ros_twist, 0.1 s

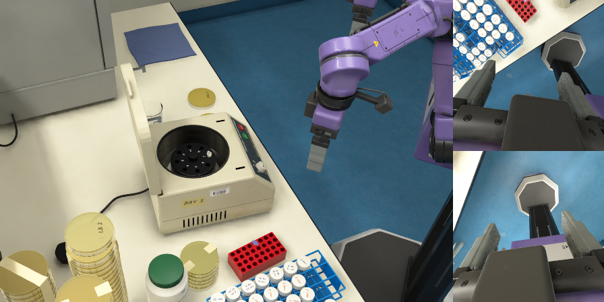R 356 45 390, 0 0 -100, 0 -100 0, 94. L 339 479 394, 0 0 -100, 0 -100 0, 94. Camera 280 1235 1150, 22 -65 -73, -93 -36 4

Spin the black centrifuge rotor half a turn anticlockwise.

right_twist: {linear: {x: 0.001, y: 0.000, z: 0.000}, angular: {x: 0.00, y: 0.00, z: 0.00}}
right_gripper: {position: 0.094}
left_twist: {linear: {x: 0.001, y: 0.000, z: 0.000}, angular: {x: 0.00, y: 0.00, z: 0.00}}
left_gripper: {position: 0.087}
